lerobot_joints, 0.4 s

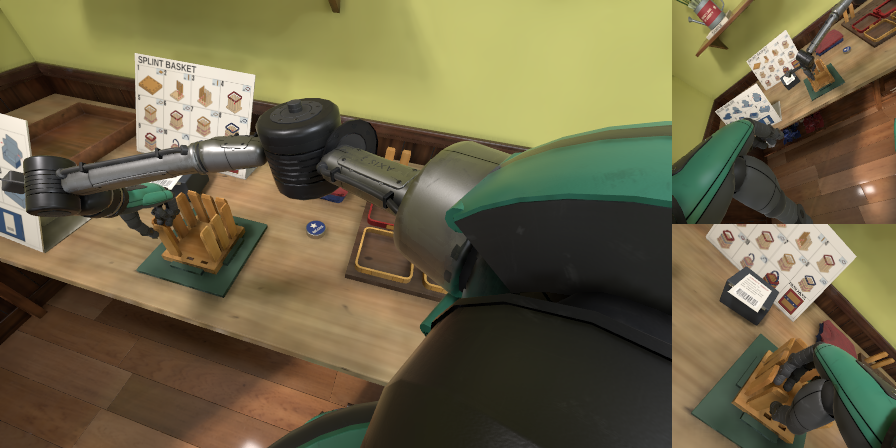R joints 84 9 -95 62 49 -94 111, 603 -75 128, 0 -2 -100, 58 -82 2, 20, tips 15 29 124, 24 64 125, 6 64 125, -10 41 64, -22 40 56. L joints -14 94 58 87 119 -103 -37, 361 457 487, 0 1 -100, -66 75 1, 96, tips 15 12 123, 21 -106 124, 4 -106 125, -13 -107 122, -28 -104 102. Torso joints 311. Base. Head -44 45. Camera 85 -56 567, 47 -49 -73, -69 -72 4
{"right_j1.pos": 84.0, "right_j2.pos": 9.1, "right_j3.pos": -95.1, "right_j4.pos": 62.2, "right_j5.pos": 49.1, "right_j6.pos": -93.5, "right_j7.pos": 110.7, "right_grip.pos": 20, "right_thumb_x.pos": 14.6, "right_thumb_y.pos": 29.4, "right_thumb_z.pos": 124.1, "right_index_x.pos": 24.2, "right_index_y.pos": 63.6, "right_index_z.pos": 124.8, "right_middle_x.pos": 6.1, "right_middle_y.pos": 64.2, "right_middle_z.pos": 125.2, "right_ring_x.pos": -9.7, "right_ring_y.pos": 40.7, "right_ring_z.pos": 63.5, "right_little_x.pos": -21.6, "right_little_y.pos": 39.6, "right_little_z.pos": 56.2, "left_j1.pos": -13.8, "left_j2.pos": 93.6, "left_j3.pos": 57.8, "left_j4.pos": 86.6, "left_j5.pos": 118.9, "left_j6.pos": -103.1, "left_j7.pos": -36.6, "left_grip.pos": 100, "left_thumb_x.pos": 15.0, "left_thumb_y.pos": 12.0, "left_thumb_z.pos": 123.1, "left_index_x.pos": 21.1, "left_index_y.pos": -105.7, "left_index_z.pos": 124.2, "left_middle_x.pos": 4.0, "left_middle_y.pos": -106.2, "left_middle_z.pos": 125.3, "left_ring_x.pos": -12.5, "left_ring_y.pos": -106.9, "left_ring_z.pos": 121.5, "left_little_x.pos": -28.1, "left_little_y.pos": -104.4, "left_little_z.pos": 102.2, "t1.pos": 311.1, "forward.pos": 0.0, "left.pos": 0.0, "turn_left.pos": 0.0, "pan.pos": -43.8, "tilt.pos": 44.6}

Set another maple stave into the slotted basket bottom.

{"right_j1.pos": 89.2, "right_j2.pos": 23.1, "right_j3.pos": -93.8, "right_j4.pos": 78.4, "right_j5.pos": 51.8, "right_j6.pos": -98.0, "right_j7.pos": 110.2, "right_grip.pos": 21, "right_thumb_x.pos": 14.6, "right_thumb_y.pos": 29.0, "right_thumb_z.pos": 124.0, "right_index_x.pos": 24.2, "right_index_y.pos": 63.9, "right_index_z.pos": 124.8, "right_middle_x.pos": 6.0, "right_middle_y.pos": 63.8, "right_middle_z.pos": 125.2, "right_ring_x.pos": -9.6, "right_ring_y.pos": 40.2, "right_ring_z.pos": 65.8, "right_little_x.pos": -21.7, "right_little_y.pos": 39.5, "right_little_z.pos": 58.9, "left_j1.pos": -13.8, "left_j2.pos": 93.8, "left_j3.pos": 57.9, "left_j4.pos": 86.5, "left_j5.pos": 119.0, "left_j6.pos": -103.1, "left_j7.pos": -36.5, "left_grip.pos": 100, "left_thumb_x.pos": 15.0, "left_thumb_y.pos": 12.0, "left_thumb_z.pos": 123.1, "left_index_x.pos": 21.1, "left_index_y.pos": -105.7, "left_index_z.pos": 124.2, "left_middle_x.pos": 4.0, "left_middle_y.pos": -106.2, "left_middle_z.pos": 125.3, "left_ring_x.pos": -12.5, "left_ring_y.pos": -106.9, "left_ring_z.pos": 121.5, "left_little_x.pos": -28.1, "left_little_y.pos": -104.4, "left_little_z.pos": 102.2, "t1.pos": 310.1, "forward.pos": 0.0, "left.pos": 0.1, "turn_left.pos": 0.0, "pan.pos": -43.8, "tilt.pos": 44.6}
